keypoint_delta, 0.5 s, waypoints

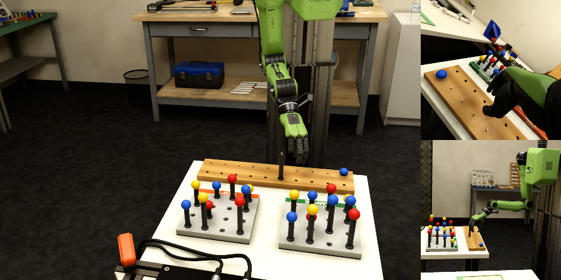R 247 656 1105, 2 99 -15, 8 -16 -98, 32, tips 15 23 124, 24 70 125, 7 70 125, -10 40 66. Camera 742, -2 47 88, 100 5 0

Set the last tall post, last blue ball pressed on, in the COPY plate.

R573500487497501504515499498t500500500m500500500r500500499
